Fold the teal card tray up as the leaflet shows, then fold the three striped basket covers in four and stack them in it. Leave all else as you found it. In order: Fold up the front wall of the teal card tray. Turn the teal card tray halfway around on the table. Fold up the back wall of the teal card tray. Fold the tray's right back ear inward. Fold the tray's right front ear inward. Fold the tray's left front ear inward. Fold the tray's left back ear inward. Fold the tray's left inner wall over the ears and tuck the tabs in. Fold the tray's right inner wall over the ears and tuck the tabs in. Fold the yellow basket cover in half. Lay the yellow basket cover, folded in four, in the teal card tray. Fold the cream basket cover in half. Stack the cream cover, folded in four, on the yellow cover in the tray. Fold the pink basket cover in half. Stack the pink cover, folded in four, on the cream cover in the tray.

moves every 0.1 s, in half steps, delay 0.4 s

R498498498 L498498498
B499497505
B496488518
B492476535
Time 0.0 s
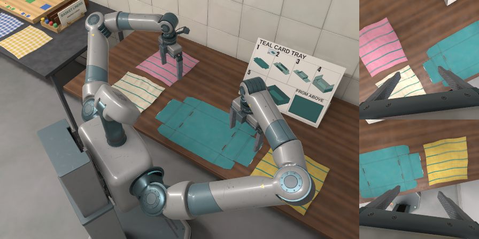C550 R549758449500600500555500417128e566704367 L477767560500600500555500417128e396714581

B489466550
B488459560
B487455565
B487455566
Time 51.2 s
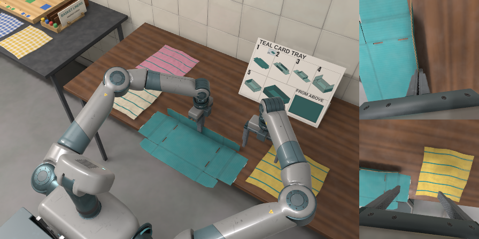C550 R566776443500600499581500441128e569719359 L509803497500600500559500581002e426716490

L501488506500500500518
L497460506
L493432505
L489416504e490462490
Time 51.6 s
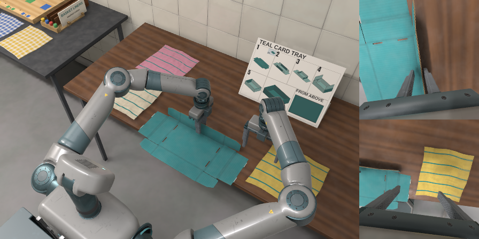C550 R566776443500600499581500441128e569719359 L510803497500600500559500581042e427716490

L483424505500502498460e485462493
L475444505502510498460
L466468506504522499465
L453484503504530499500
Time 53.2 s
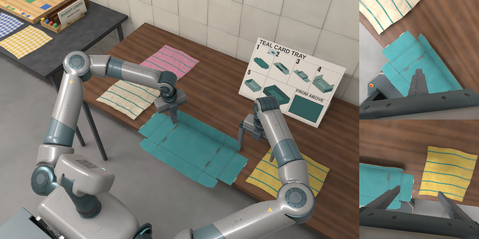C550 R560776446500600499581500441128e568719361 L478785495506599509593491537000e392701497

R396524546e469496567 L468512443516542501500
R399528548 L473514440514542501500
R401532551 L477516437516542501500
R407536554 L483520436516540501500
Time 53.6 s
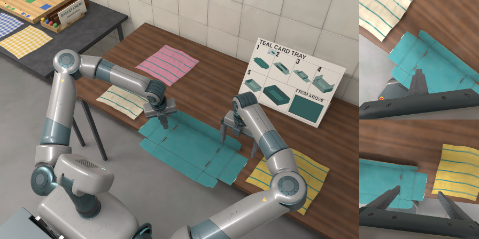C550 R543778452500600499581499441128e565718369 L469786488508598515599490511000e384699497

R410540556 L485524436516540503500
R414550559 L489526437514538503500e536492491
R416560560 L493526438514538503500
R427568553502500500500 L497528440512536500500
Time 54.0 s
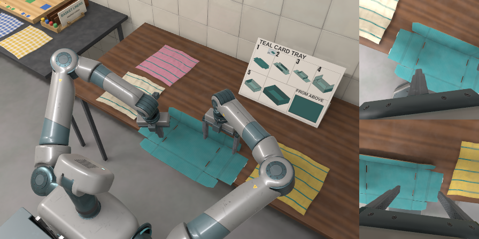C550 R525784461500600499581499441128e559717382 L465788478513597523598490485000e382697496

R443572544 L499530441512536500500
R464574528e479540539 L502536443514530499500
R481574513e490536522 L506544444516526499500
R493556503e498528510 L510556449517520497500
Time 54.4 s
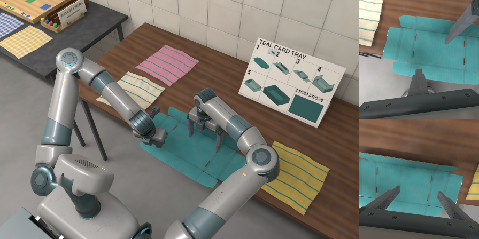C550 R510793471500600499581499441128e552721396 L463793467518594528592494462000e388695495

R498536498e501524506 L513568454515516497500
R500518498 L512574470513510494500
R498512500500500498500 L511572484511506494500
R498512498 L507550495
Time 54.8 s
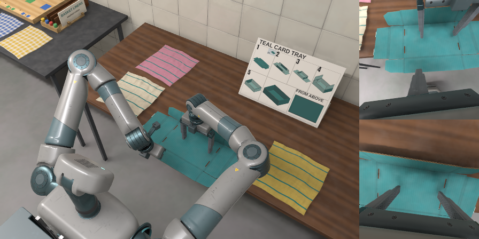C550 R504806476500600499581500441128e547727404 L464800458523592533584498446000e399696493

hold
hold
hold
hold
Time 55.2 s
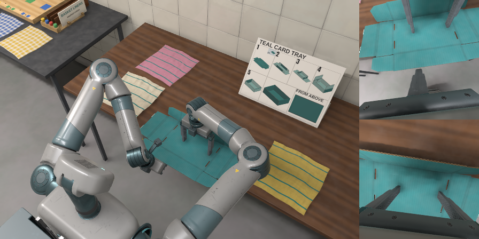C550 R504809476500600500581500441128e547730404 L466811453528588538581500441000e416705491

L505500507
L508502512
L510498514e489496504
L508494512e489490502
L507484507
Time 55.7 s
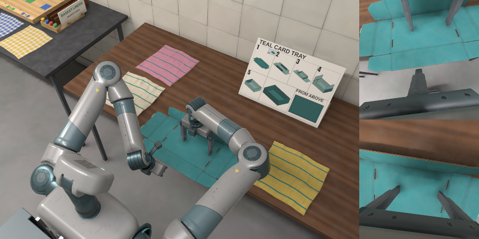C550 R504809476500600500581500441128e547730404 L466814453529588539580500440000e419709491

L503480505
L503474507
R498512498 L502472509
L502470513
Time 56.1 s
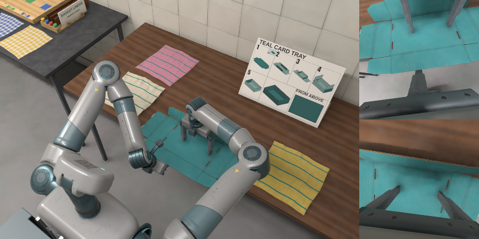C550 R504809476500600500581500441128e547730404 L468814455529588539580500440000e418708491

L501470514
L501470516
L501470518
L500470522
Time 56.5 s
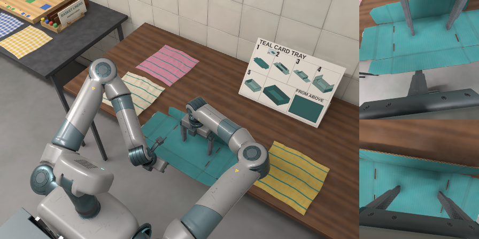C550 R504809477500600500581500441128e547730404 L468812455528588538580500440000e415705491

L499470526
L503472529
L505474529
L504478531e467486502
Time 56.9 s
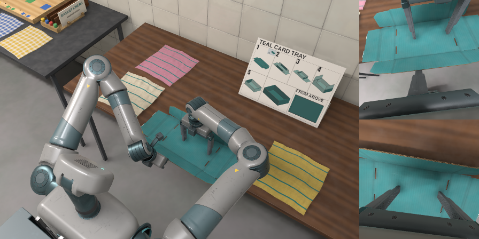C550 R504809477500600500580500440128e547730404 L468807458528588538580500440000e411701492

L506480534
L506482534
L508484534
L510490532
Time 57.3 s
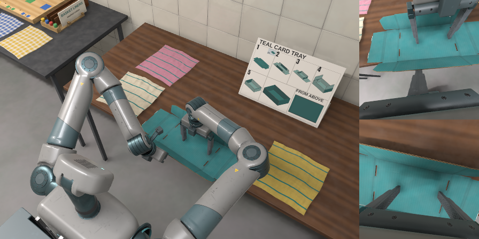C550 R504809477500600501580500440128e547730404 L468803462529588538580500440000e404699493

L512494535
L515498531
L519500530
L520504526
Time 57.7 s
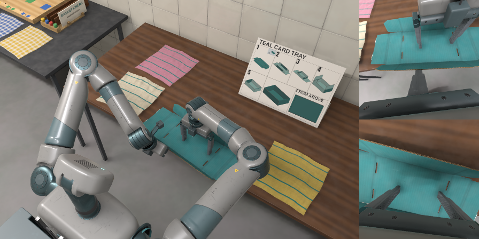C550 R504809477500600501580500440128e547730404 L469800467529588538580500440000e399697493

L520506524
L516508521
L515508519
L513510517
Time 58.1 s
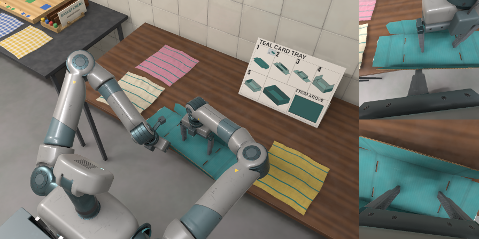C550 R504809477500600501580500440128e547730404 L471800472528588538580500440000e397698495

L512510514e508508501
L508508510
hold
hold
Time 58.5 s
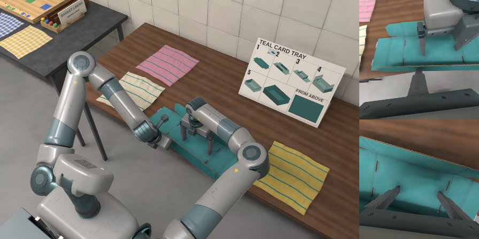C550 R504809477500600501580500440128e547730404 L473801475528588538580500440000e397700496

hold
R499514494 L498488498496508499500
R499518494 L495476495492516499500
L495468495494516499500
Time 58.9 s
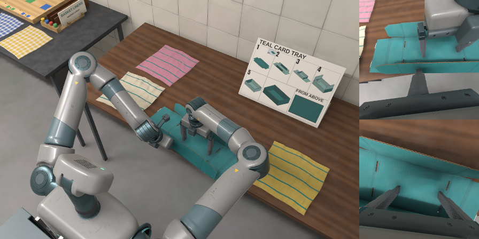C550 R504809477500600501580500440128e547730404 L474803477528588538580500440000e397701496

L499468496
L507478503
L516492511
L519504518
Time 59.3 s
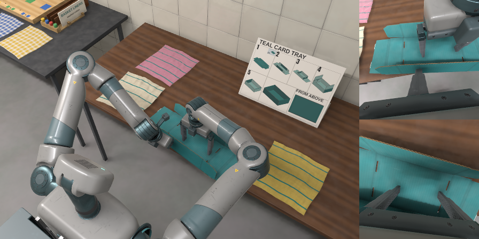C550 R504809477500600501580500440128e547730404 L474801477530589536578499437000e394700496

L521510520
L519514518500500500500
L517518515
L514520513
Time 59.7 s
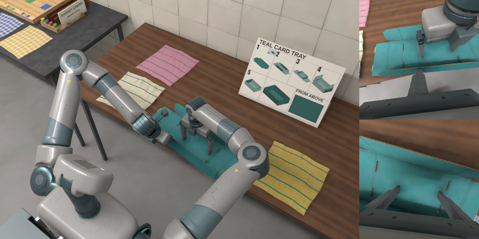C550 R504809477500600501580500440128e547730404 L474797477532589533575498434000e390698496

L510520510
L509520508e512512502
L505518505
L504514503
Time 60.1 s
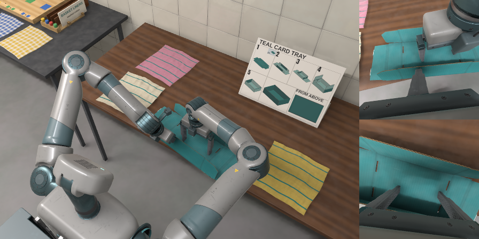C550 R504809477500600501580500440128e547730404 L477799480532589533575498434000e392700497

hold
hold
hold
hold
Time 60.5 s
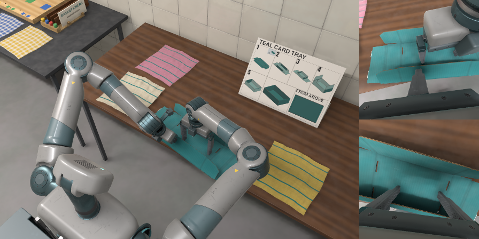C550 R504809477500600501580500440128e547730404 L479801482532589533575498434000e393702497

hold
hold
hold
hold
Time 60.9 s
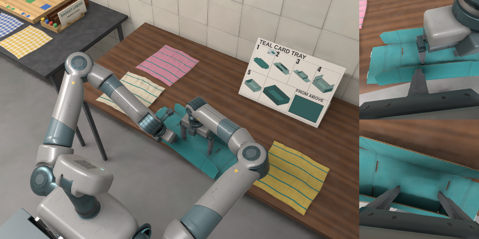C550 R504809477501600501580500440128e547730404 L479802482532588534575498434000e393702497

L498506498
L488490490498500502500
L473476481496502501500
L452470475492504500500
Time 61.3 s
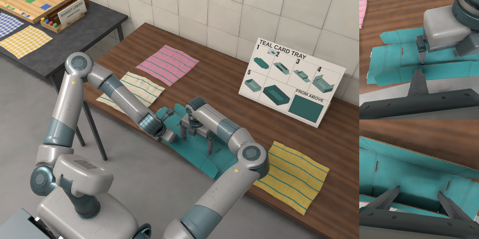C550 R504809477500600501580500440128e547730404 L479802482532588534575498434000e393702497

L431474475486508497500
L415486484478512496500e372512519
L407498495472516497500
L409508509468516496500
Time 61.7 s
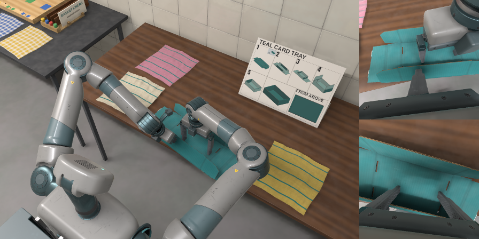C550 R504809477500600501580500440128e547730404 L478800481532589533575497434000e392701497

L412512522466516496500
L425510533464514495500
L435510541462510495500
L445508545464508495500
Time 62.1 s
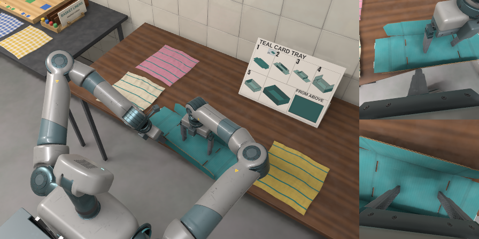C550 R504809477500600501580500440128e547730404 L467797478535591523571490431000e372702500

L457508547468506496500
L485504556480504498500e471536501
L515502564e515514509
L539498564e544498514
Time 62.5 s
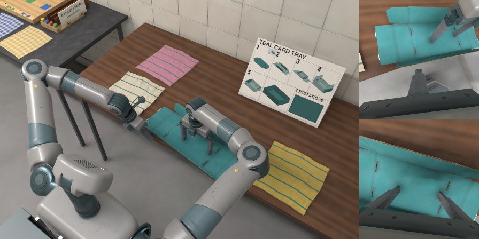C550 R504809477500600501580500440128e547730404 L451799483539592498564471429000e345714501

L549498556e554496516
L555498545e560496517
L559500531e564496516
L564500516e566494514
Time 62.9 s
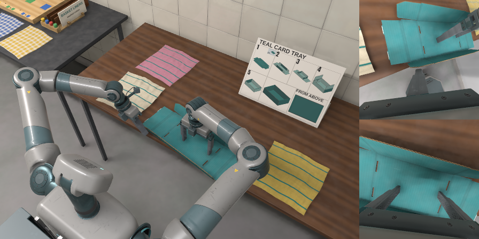C550 R504809477500600501580500440128e547730404 L446800492541590483561460432000e336722500

L567500502e569494513
L565498488e565490510
L562498475e562490507
L551498465e554488504
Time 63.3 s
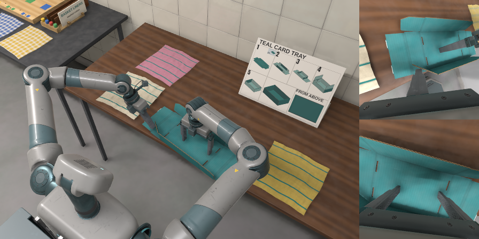C550 R504809477500600501580500440128e547730404 L454800500540590483561460432000e346721503

L542498459e544488502
L531498455e536490501
L524498449e529488499
L514498448e521488498
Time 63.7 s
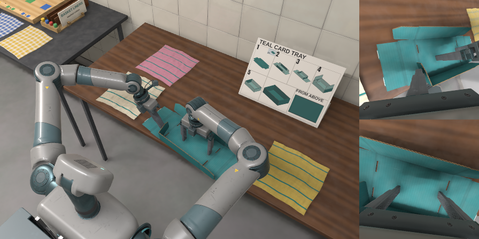C550 R504809477500600500580500440128e547730404 L466800500540590483561460432000e357719505

L508500449e517486497
L501500453e511488496
L498500459e507490497
L495498471e502496498
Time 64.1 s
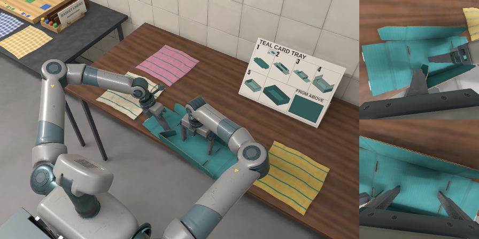C550 R504809477500600501580500440128e547730404 L472800493540590484562460432000e363716505

Le502500500
hold
L500500498
hold
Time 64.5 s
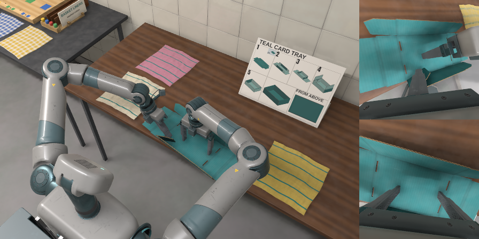C550 R504809477500600501580500440128e547730404 L473800486541590484562460432000e365714504

hold
hold
L502500498
L503502496
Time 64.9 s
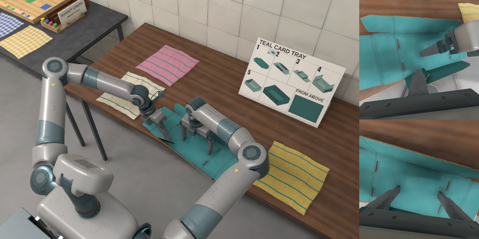C550 R504809477500600501580500440128e547730404 L473800483541590484561460432000e365713504

hold
L502500498
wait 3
L502494523
L499486547
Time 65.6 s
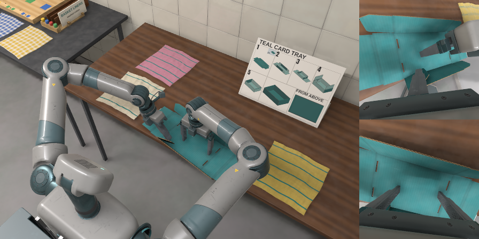C550 R504809477500600501580500440128e547730404 L473800483540590484561460432000e366713504

L489476567495502503500
L481466572493502507500
L481458572488500510500e496506501
L489452571488500512500
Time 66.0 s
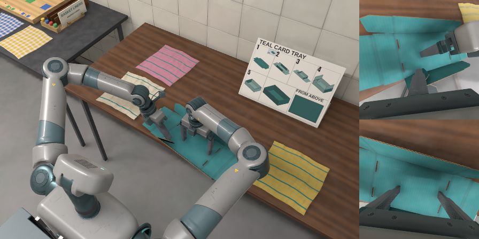C550 R504809477500600501580500440128e547730404 L473800483540590484561460432000e365714504

L512452578487500514500
L531456585487500514500
L544470592488500512500
L548484592490500512500e609520502
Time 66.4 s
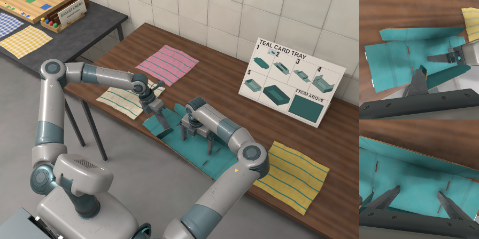C550 R504809477500600501580500440128e547730404 L470795496537591480562459433000e362716505

L550498591490500510500e620526498
L553504589492500511500
L550510581492498509500
L548514570494498509500
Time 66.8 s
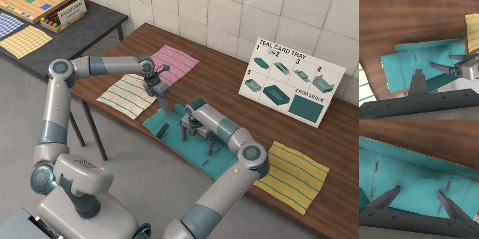C550 R504809477500600501580500440128e547730404 L473788509531591473565459436000e372717506

L545516555497498507500
L535516539
L524518525499500504500
L517518519
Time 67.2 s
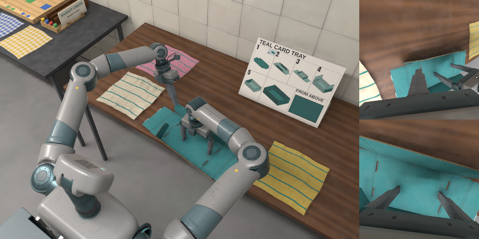C550 R504809477500600500580500440128e547730404 L482787527525591466568459439000e393723505

L515520519
L515520517500500502500
L513530507
L514548492
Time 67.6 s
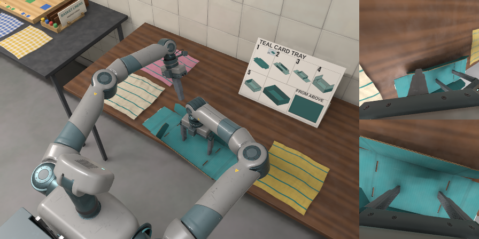C550 R504809477500600500580500440128e547730404 L489790535522590463569459441000e412730501

L508550489
hold
hold
L497502493
